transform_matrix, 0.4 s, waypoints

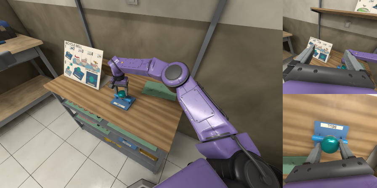R 647 -140 93, 0 0 -100, 56 83 0, 57. L 518 199 482, 87 -49 -7, -49 -87 -3, 94. Base. Head -25 46. Camera 123 -35 612, 63 -30 -72, -43 -90 0
right matrix: -0.830 0.558 -0.004 0.647 0.558 0.830 -0.003 -0.140 0.002 -0.005 -1.000 0.093; gripper: 0.057
left matrix: 0.047 -0.495 0.868 0.518 -0.059 -0.869 -0.492 0.199 0.997 -0.028 -0.070 0.482; gripper: 0.094
base: 0.000 0.000 0.000
head: -0.443 0.797

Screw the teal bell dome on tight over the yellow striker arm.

right matrix: -0.830 0.558 -0.004 0.647 0.558 0.830 -0.004 -0.140 0.001 -0.005 -1.000 0.091; gripper: 0.047
left matrix: 0.046 -0.495 0.868 0.517 -0.059 -0.869 -0.492 0.199 0.997 -0.028 -0.069 0.482
